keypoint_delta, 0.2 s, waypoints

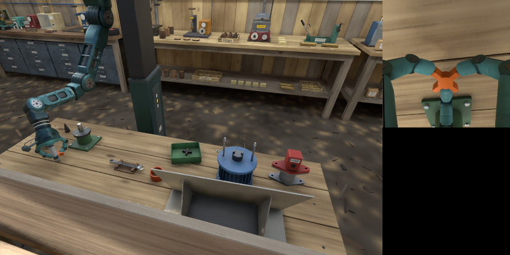R -620 653 728, 0 100 0, -60 0 80, 33, tips 0 -26 136, 21 12 136, -21 12 136. Base. Camera 692, -1 56 83, 100 1 0

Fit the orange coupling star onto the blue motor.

R500490500491500511509500488t500507496i490494494m510494494 B500500500
